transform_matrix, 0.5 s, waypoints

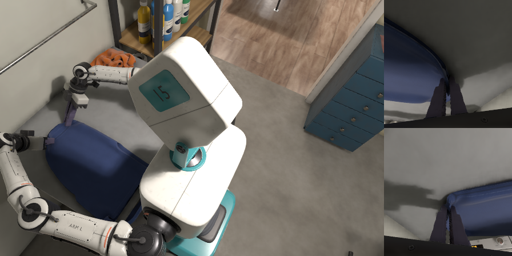R 662 -51 192, 11 54 -83, -92 37 12, 7. L 659 58 191, 12 -55 -83, 92 38 -12, 9. Base. Camera -27 325 1201, 17 -53 -83, -88 -46 12
right matrix: -0.370 -0.923 0.109 0.662 -0.755 0.367 0.544 -0.051 -0.542 0.119 -0.832 0.192; gripper: 0.007
left matrix: -0.382 0.916 0.121 0.659 0.743 0.382 -0.550 0.058 -0.550 -0.120 -0.827 0.191; gripper: 0.009
base: 0.000 0.000 0.000

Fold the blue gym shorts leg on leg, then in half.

right matrix: -0.372 -0.921 0.111 0.658 -0.754 0.370 0.543 -0.052 -0.541 0.118 -0.833 0.188
left matrix: -0.379 0.918 0.113 0.656 0.750 0.376 -0.544 0.057 -0.543 -0.122 -0.831 0.186; gripper: 0.007
